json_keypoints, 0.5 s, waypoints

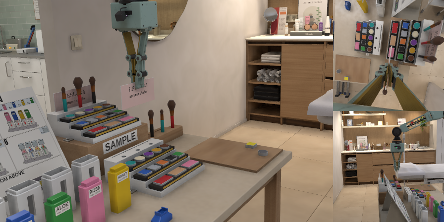R 914 -153 238, 2 0 -100, 100 1 2, 1. Camera 93 798 455, 58 -77 -25, -81 -59 -5
{"arm": {"points": [912.1, -152.5, 357.7, 903.7, -152.6, 237.5, 925.2, -152.5, 237.9]}}

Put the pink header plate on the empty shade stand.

{"arm": {"points": [855.5, -46.9, 296.6, 846.1, -43.6, 176.6, 866.1, -43.5, 176.7]}}
